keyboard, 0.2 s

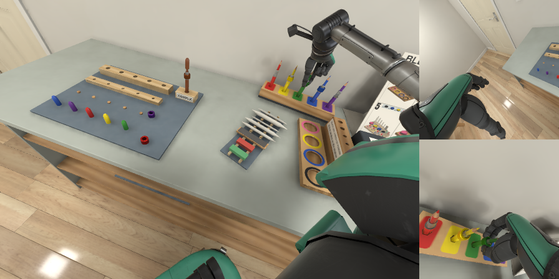R 416 299 589, 9 99 -10, 68 1 73, 14, tips 15 32 124, 24 60 125, 6 62 125, -10 40 59, -21 40 54. L -452 -78 97, 0 100 0, 76 0 -65, 96, tips 15 12 123, 21 -106 124, 4 -106 125, -13 -107 122, -28 -104 102. Base. Head -32 39. Camera 1211, 9 76 65, 99 -12 0

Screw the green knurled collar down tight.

R> w1 e23 x14 ring 0 0 -1 little 0 1 -1
